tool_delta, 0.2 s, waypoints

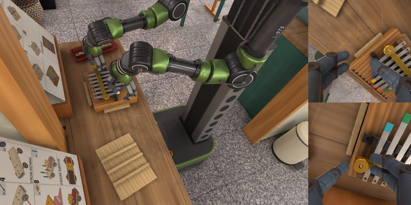R -195 722 716, 0 100 0, 72 0 -69, 35, tips 0 -27 145, 12 25 146, -12 25 146. L -54 655 510, 0 100 0, -89 0 45, 35, tips 0 26 146, 12 -25 147, -12 -25 147. Base. Camera 808, 10 81 58, 99 -12 0

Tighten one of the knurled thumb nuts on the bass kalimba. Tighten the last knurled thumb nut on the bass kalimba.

R504498481500500500499t500501500i500500500m500500500 L500500500500500500499t500500500i500499500m500500500 B500500500
